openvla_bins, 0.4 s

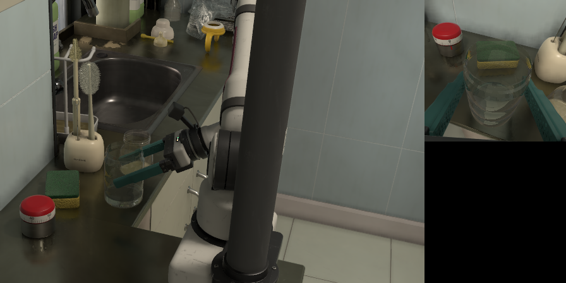R -175 57 1261, -92 35 18, -1 -47 88, 75. Camera 728, 8 -88 -47

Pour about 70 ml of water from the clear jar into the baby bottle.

137 106 125 100 126 123 233
